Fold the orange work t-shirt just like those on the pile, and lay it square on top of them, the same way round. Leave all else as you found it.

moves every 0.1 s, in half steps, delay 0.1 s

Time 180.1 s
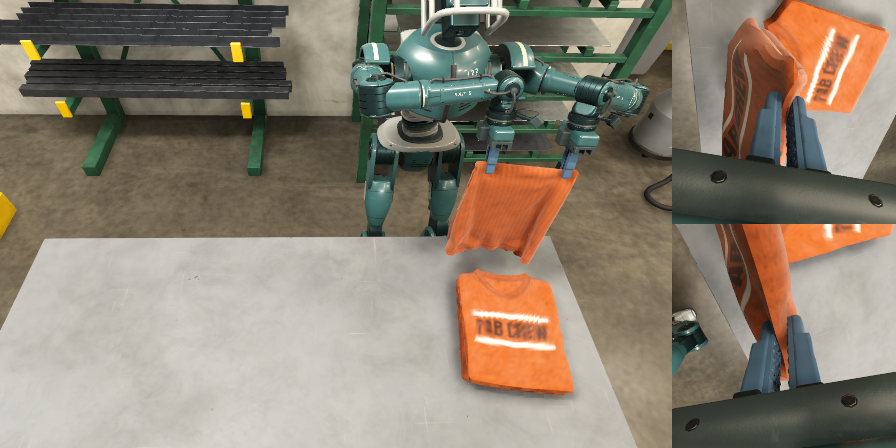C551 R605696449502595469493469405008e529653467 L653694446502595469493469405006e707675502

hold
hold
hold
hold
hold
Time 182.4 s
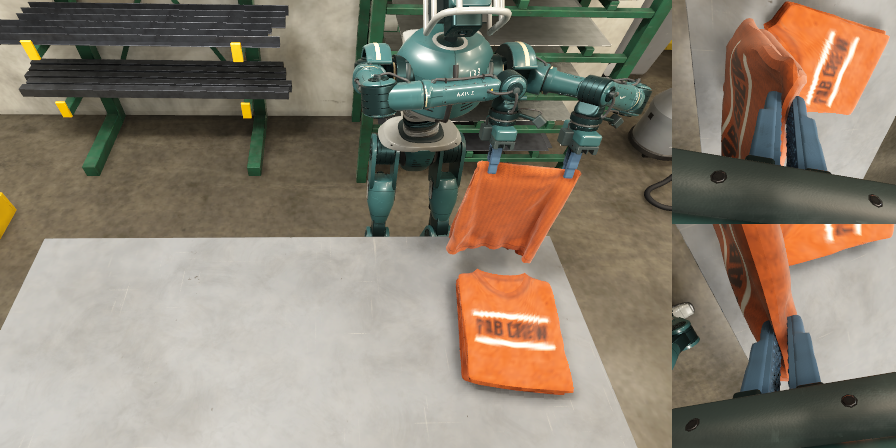C551 R606696449502595469493469405008e530653468 L654694446502595469493469405006e709675502

R516502543506502502500 L516500541506502502500
R517502553506500500500 L519500551506500502500
R521502561506500500500 L521502559506500500500
R520502565506502502500 L520502563506502500500
R522502567506502502500 L522502565506502500500
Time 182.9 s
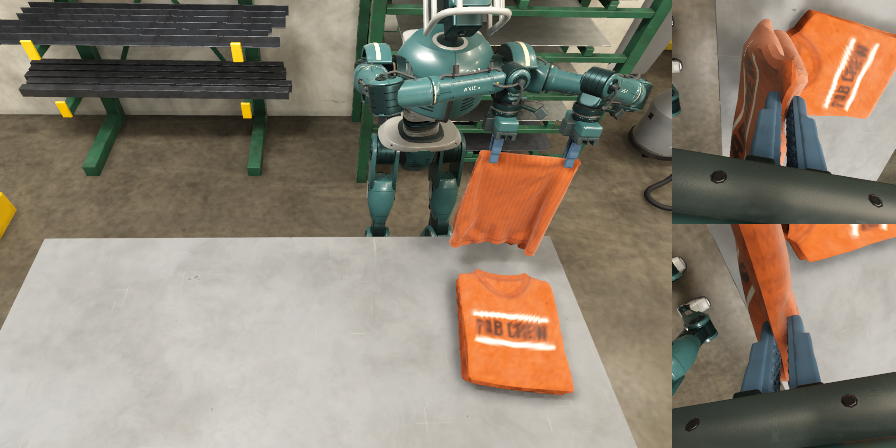C551 R610696461501597474492474404008e535652468 L658694458501597474492474404006e713676510

R522504567506502502500 L522502563506500502500
R520504563506500500500e531488510 L521502561506500502500
R519504557506500500500 L519502555506502500500
R515504549506502500500 L515502547506502500500
R512504537506502502500 L512502535506500500500
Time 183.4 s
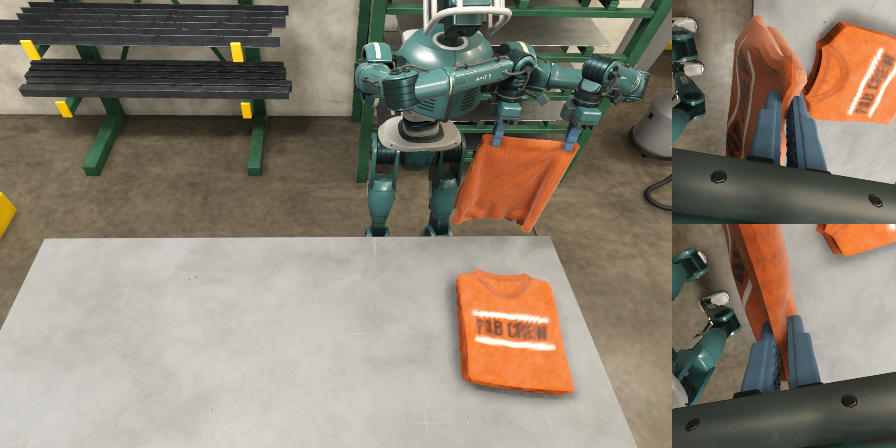C551 R616697478499598479491479403008e544650470 L663695474499598479491479403006e719677523

R507506524506500502500 L509504523506500500500
R503512512506500500500 L503510512506500500500
R502520506506500498500 L502520506506500500500
R500530502506500500500 L500530504506500500500
R500536502504500500500 L500536502506500500500
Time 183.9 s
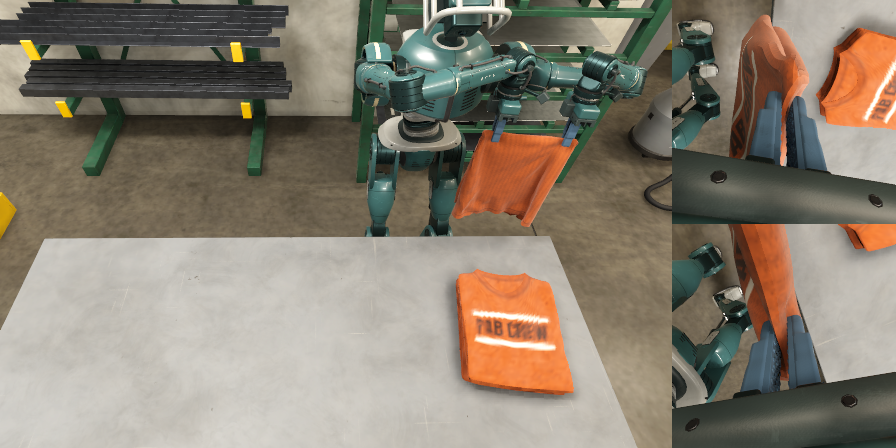C551 R618699485499599484490484402008e547651470 L665698480499599484491484402006e720679528

R500540502504500500500 L502540502
R500538502506500498500 L500538502504500498500
R500530502506500498500 L500530502504500498500
R498520502 L500522502504500500500
R498510502502498500500 L500510502504500500500
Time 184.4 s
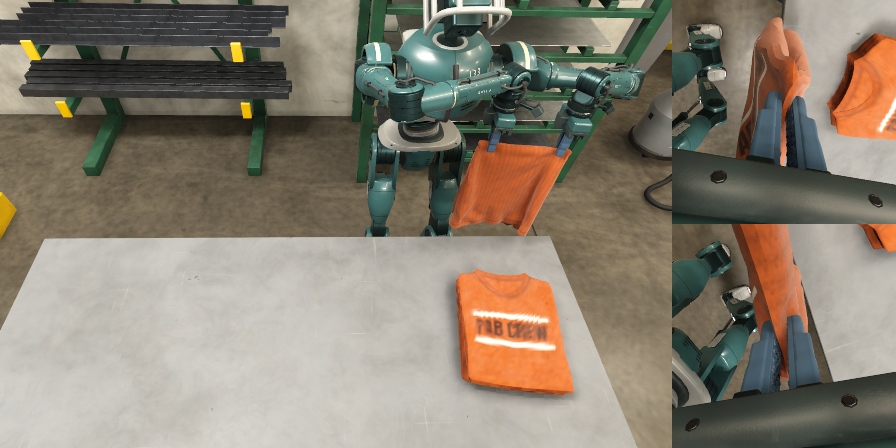C551 R618709485499599489490489401008e547657468 L665707480499599488490488401006e721681530

R500504502
R500500500502500500500 L500500500
hold
R500500500
R500508500e500502502 L500506500e500504502
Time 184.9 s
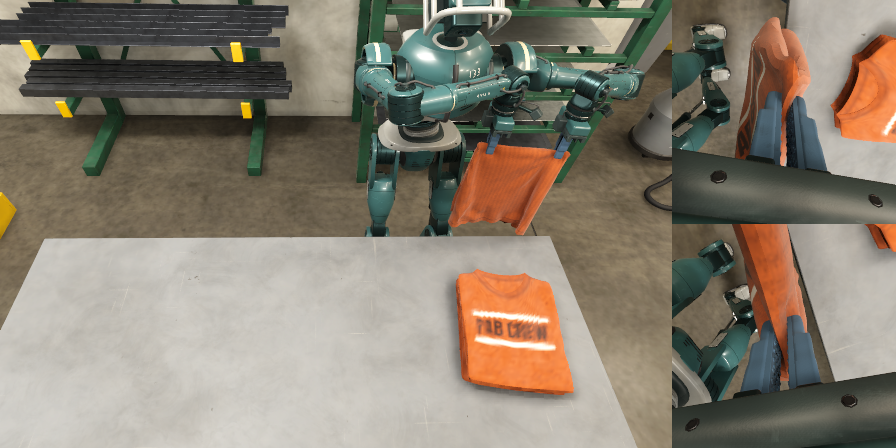C551 R618711485499599490490490401008e547658467 L665709481499599490490490401006e721681530

R500522500e500516502 L500522500e500518502
R500538500e500534500 L500538500e500534504
R500550500e500544498 L502550500e502542504
R500546500e500542500 L500546500e500540504
R500542500e500542500 L500542500e500542500
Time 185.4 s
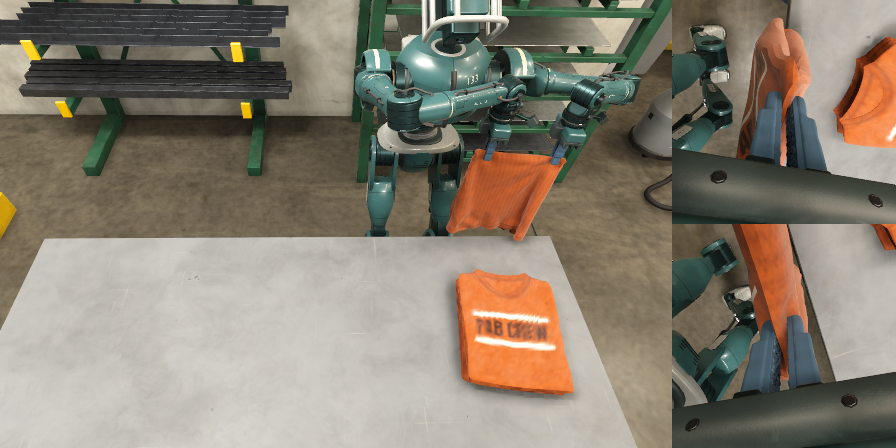C551 R618718485499599490490490401008e547664467 L665717481499599490490490401006e721687531

R500538500e500542500 L500538500e500542498
R500538500e500542500 L500540500e500540500
R500536500e500540502 L500536500e500540498
R498526500e500532502 L500524500e498538496
L500510500
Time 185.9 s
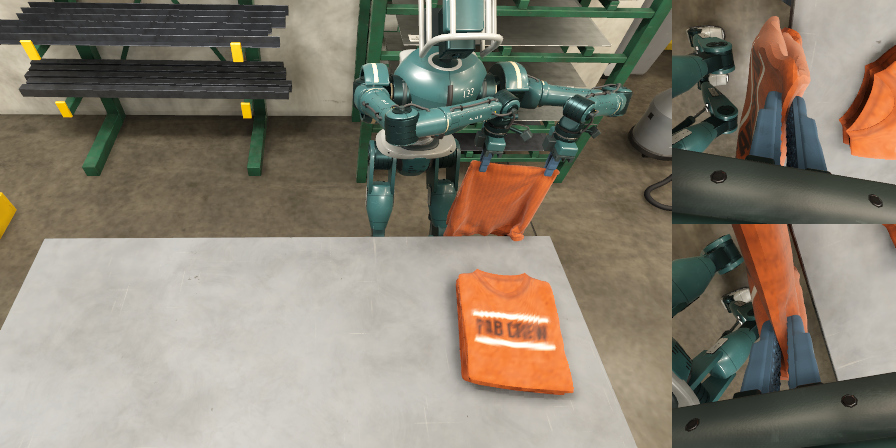C551 R618729485499599490490490401008e547676467 L665728481499599490490490401006e721698531

hold
hold
hold
hold
hold
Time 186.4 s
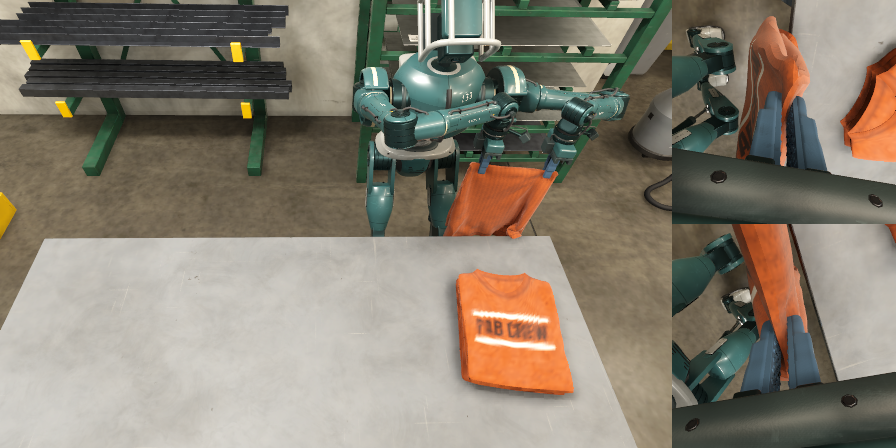C551 R618730485499599490490490401008e547677468 L665729481499599490490490401006e721701530

R500500502
hold
hold
R500500500
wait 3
R500500504502500500500 L500498504
R502498508 L502498508502500500500
R501498512504500500500 L503498512504500500500
R501498516504500500500 L503498516504500498500
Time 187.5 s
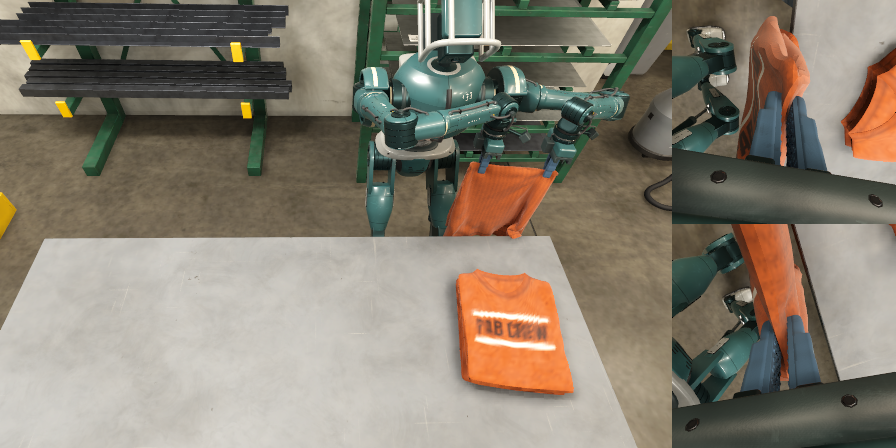C551 R618730486499600491490491401008e547677468 L665729481499600490490490401006e721701531

R503498520504500500500 L501496520504500498500
R503496522504500500500 L501496520504500500500
R503496520504500500500 L503496520504500500500
R501498518504500500500 L503496518504500500500
R501498514504500500500 L503498514504500500500
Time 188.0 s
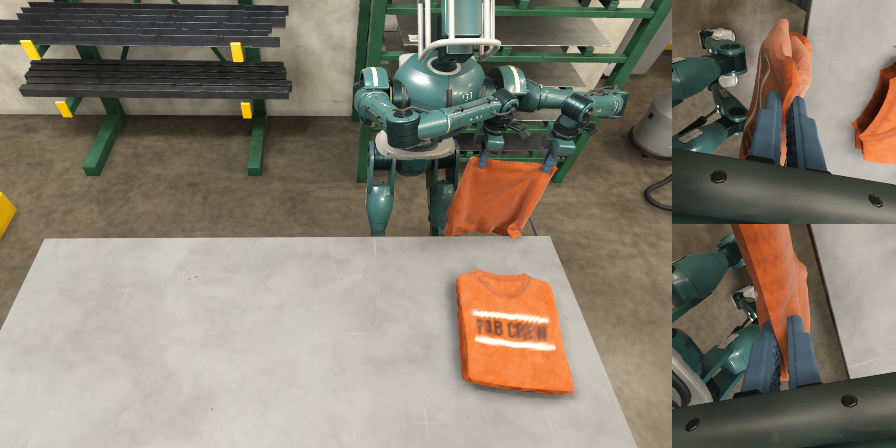C551 R619730491499600494490494401008e549677468 L666728486499600494490494401006e722701533

R501498510504498498500 L501498510504500500500
hold
R500500502502500500500
hold
hold
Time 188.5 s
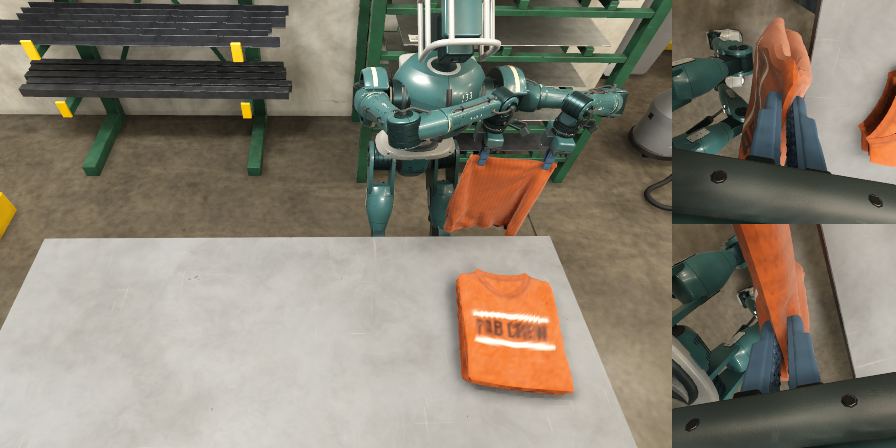C551 R619729493500600496490496401008e549678468 L666727489499600496490496401006e722701534

hold
L500500500
hold
hold
hold
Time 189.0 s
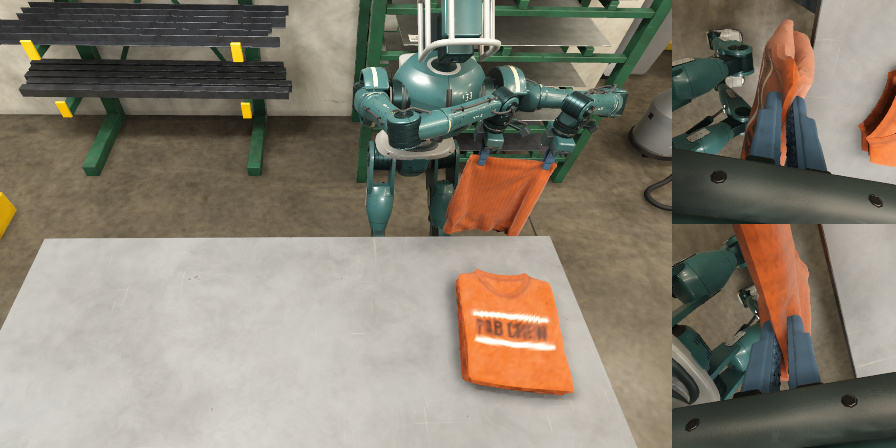C551 R619729493500600497490497401008e549678468 L666727488499600496490496401006e722701534

hold
hold
hold
hold
hold
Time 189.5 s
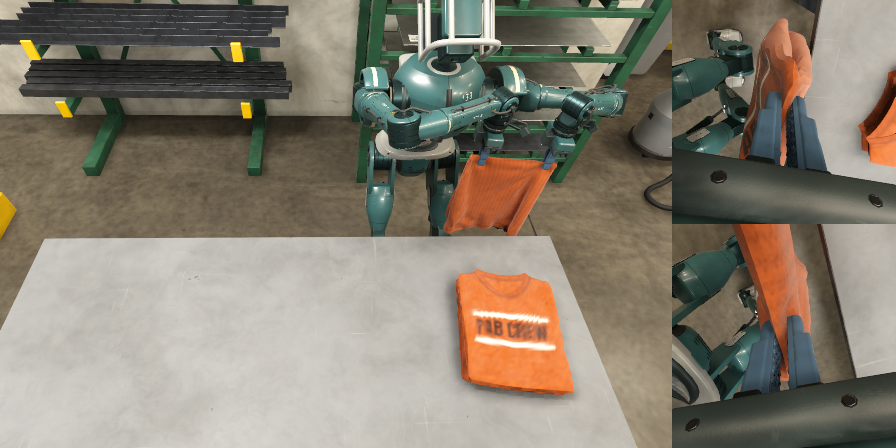C551 R619729493500600497490497401008e549678468 L666727489499600496490496401006e722701534

hold
hold
hold
hold
hold
